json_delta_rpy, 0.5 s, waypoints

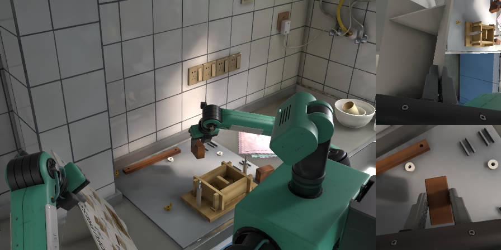R 666 -371 154, 49 -25 -84, -47 -88 -1, 33. L 441 364 430, 24 -57 -78, -31 -81 50, 3. Base. Camera -224 778 1048, 55 -67 -49, -77 -64 1

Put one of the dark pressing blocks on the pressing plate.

{"right": {"position": {"x": -98.3, "y": 61.8, "z": 29.3}, "rotation": {"roll": -0.1, "pitch": 0.5, "yaw": 13.5}, "grip": 0.00}, "left": {"position": {"x": 0.1, "y": 0.7, "z": 0.5}, "rotation": {"roll": -0.3, "pitch": 0.1, "yaw": 0.0}, "grip": 0.00}, "base": {"forward": -0.1, "left": 0.1, "turn_left": 0.0}}
